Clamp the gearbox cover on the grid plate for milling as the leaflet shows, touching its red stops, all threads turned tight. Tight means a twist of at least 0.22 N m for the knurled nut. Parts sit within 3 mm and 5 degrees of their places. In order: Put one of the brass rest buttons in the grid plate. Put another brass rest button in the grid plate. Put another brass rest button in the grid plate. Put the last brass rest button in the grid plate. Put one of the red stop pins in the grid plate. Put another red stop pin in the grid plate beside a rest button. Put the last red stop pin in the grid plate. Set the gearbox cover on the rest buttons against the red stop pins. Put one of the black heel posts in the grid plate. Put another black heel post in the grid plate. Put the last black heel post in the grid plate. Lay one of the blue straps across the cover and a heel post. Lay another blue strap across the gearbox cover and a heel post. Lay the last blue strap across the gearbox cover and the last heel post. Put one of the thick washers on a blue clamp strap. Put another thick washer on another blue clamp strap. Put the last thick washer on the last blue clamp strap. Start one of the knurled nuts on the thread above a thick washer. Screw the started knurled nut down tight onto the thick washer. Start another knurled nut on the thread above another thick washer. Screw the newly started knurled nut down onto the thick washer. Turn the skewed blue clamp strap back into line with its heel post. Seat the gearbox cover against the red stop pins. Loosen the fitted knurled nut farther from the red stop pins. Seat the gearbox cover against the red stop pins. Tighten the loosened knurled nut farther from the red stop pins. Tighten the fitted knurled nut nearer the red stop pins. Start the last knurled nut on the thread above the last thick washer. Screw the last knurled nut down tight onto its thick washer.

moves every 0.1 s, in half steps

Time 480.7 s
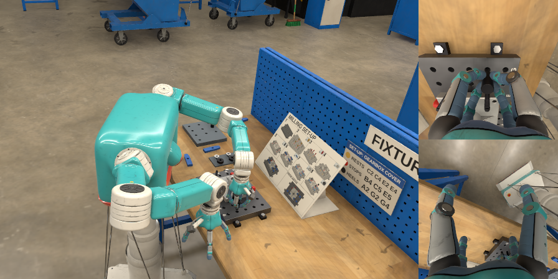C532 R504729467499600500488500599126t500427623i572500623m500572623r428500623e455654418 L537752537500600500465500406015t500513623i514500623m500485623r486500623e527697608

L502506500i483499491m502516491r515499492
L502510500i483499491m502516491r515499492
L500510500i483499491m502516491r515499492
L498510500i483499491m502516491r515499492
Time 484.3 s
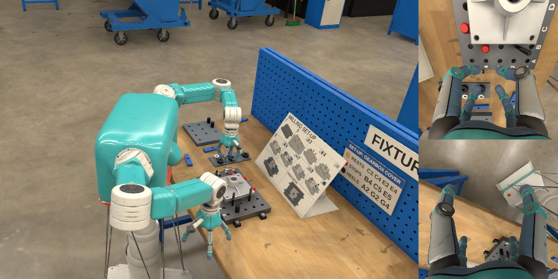C532 R504729467499600500488500599126t500427623i572500623m500572623r428500623e455654418 L528739603500600500465500406041t500527623i527500623m500473623r473500623e519690671

L483498631
L481498632
L481498634
L481498634
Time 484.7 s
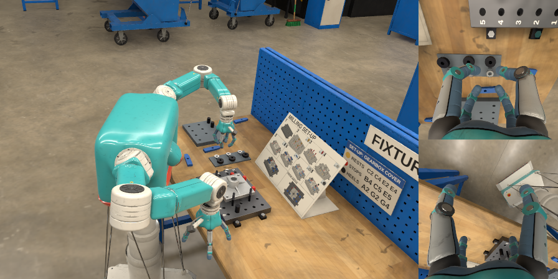C532 R504729467499600500488500599126t500427623i572500623m500572623r428500623e455654418 L524739632500600500465500406041t500527623i527500623m500473623r473500623e496683694

L481496632
L481496632
L481498634
L481498634
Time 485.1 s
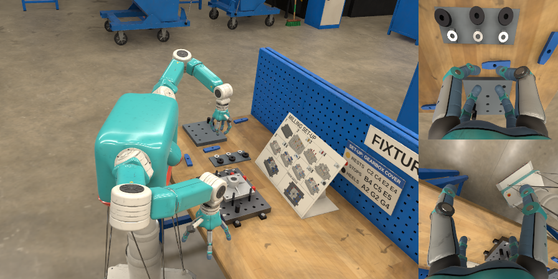C532 R504729467499600500488500599126t500427623i572500623m500572623r428500623e455654418 L520739660500600500465500406041t500527623i527500623m500473623r473500623e469669704

L482498635
L481496634502502500500
L481498634
L481500632
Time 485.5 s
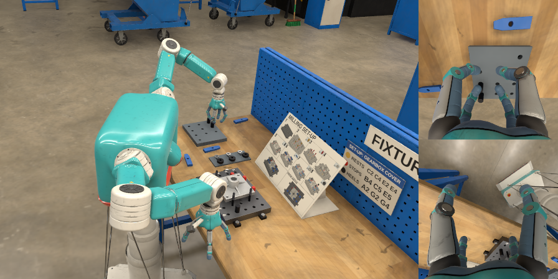C532 R504729467499600500488500599126t500427623i572500623m500572623r428500623e455654418 L516739689500600500465500406041t500527623i527500623m500473623r473500623e453656701

L483514621e479492497
L485536604
L490548572
L492550539
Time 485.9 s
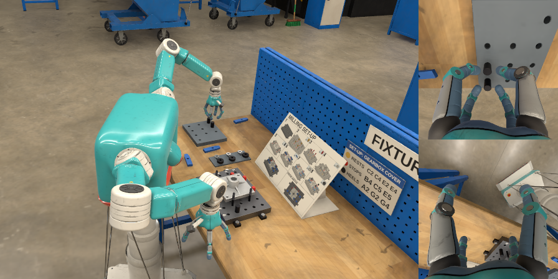C532 R504729467499600500488500599126t500427623i572500623m500572623r428500623e455654418 L514746707500600500465500406041t500527623i527500623m500473623r473500623e452656701

L497534515
L499514504
hold
L500498498
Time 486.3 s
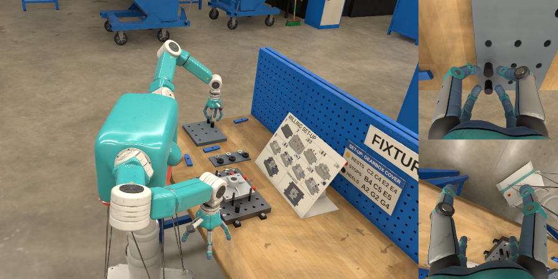C532 R504729467499600500488500599126t500427623i572500623m500572623r428500623e455654418 L513751709500600500465500406041t500527623i527500623m500473623r473500623e453658702

hold
hold
L500510498t500497500i496500500m500503500r504500500
L499522496t500496500i495500500m500504500
L499532496t500496500r504500500
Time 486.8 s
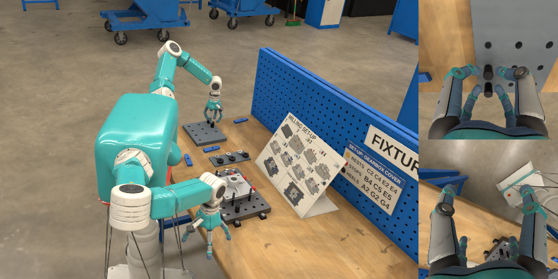C532 R504729467499600500488500599126t500427623i572500623m500572623r428500623e455654418 L513753709500600500465500406037t500525623i525500623m500474623r475500623e454659703

L500536498t500496500i496500500m500504500r504500500
L500530500t500499499i497500499r503500499
L498520500t500493498i489500496m500511496r511500496
L498510500t500499500i498500499m500502499r502500499
